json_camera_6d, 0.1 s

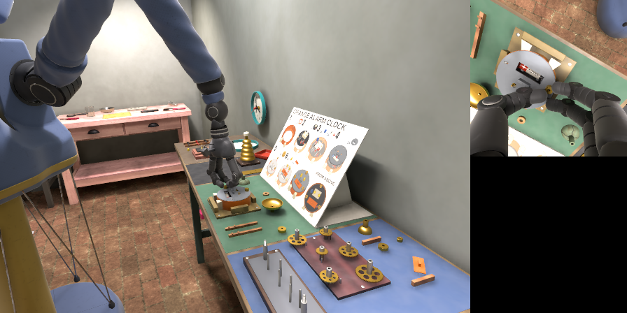R -28 103 1050, 13 96 24, -66 -10 74, 1, tips 0 -14 159, 15 14 161, -15 6 158. Base. Camera 1281, -6 -95 -32
{"arm": {"position": [-0.028, 0.103, 1.050], "rotation": [-0.738, 0.252, -0.626, -0.663, -0.096, 0.743], "gripper": 0.001, "thumb": [0.000, -0.014, 0.159], "index": [0.015, 0.014, 0.161], "middle": [-0.015, 0.006, 0.158]}, "base": [0.000, 0.000, 0.000]}

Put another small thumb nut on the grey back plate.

{"arm": {"position": [-0.026, 0.105, 1.047], "rotation": [-0.946, 0.196, -0.260, -0.297, -0.191, 0.936], "gripper": 0.000, "thumb": [0.000, -0.009, 0.156], "index": [0.015, 0.006, 0.157], "middle": [-0.015, 0.006, 0.158]}, "base": [0.000, 0.000, 0.000]}
